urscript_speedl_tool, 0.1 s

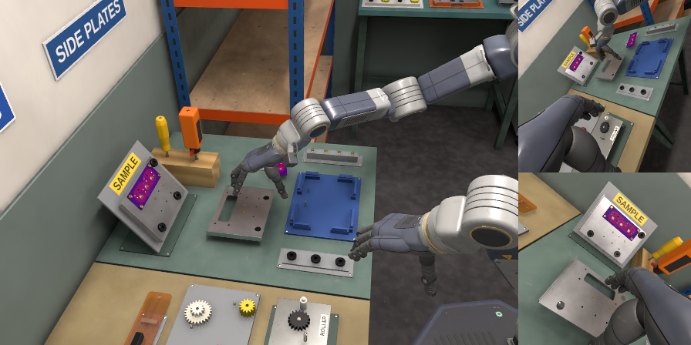R -41 770 872, -2 100 -2, -98 -2 19, 96, tips 15 -12 123, 21 106 124, 4 106 125, -13 107 122, -28 104 102. L 186 613 500, 0 100 0, 68 0 -74, 96, tips 15 12 123, 21 -106 124, 4 -106 125, -13 -107 122, -28 -104 102. Base. Camera 864, -3 63 78, 100 6 0

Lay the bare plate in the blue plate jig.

speedl(in_tool([0.041, 0.069, 0.108, 0.00, 0.00, 0.00]), a=5) # right
rq_move(0) # right
set_thumb([0.000, 0.000, 0.000]) # right
set_index([0.000, 0.000, 0.000]) # right
set_middle([0.000, 0.000, 0.000]) # right
set_ring([0.000, 0.000, 0.000]) # right
set_little([0.000, 0.000, 0.000]) # right
speedl(in_tool([0.000, 0.000, 0.000, 0.00, 0.00, 0.00]), a=5) # left
rq_move(0) # left
set_thumb([0.000, 0.000, 0.000]) # left
set_index([0.000, 0.000, 0.000]) # left
set_middle([0.000, 0.000, 0.000]) # left
set_ring([0.000, 0.000, 0.000]) # left
set_little([0.000, 0.000, 0.000]) # left
set_base([0.000, 0.000, 0.00])
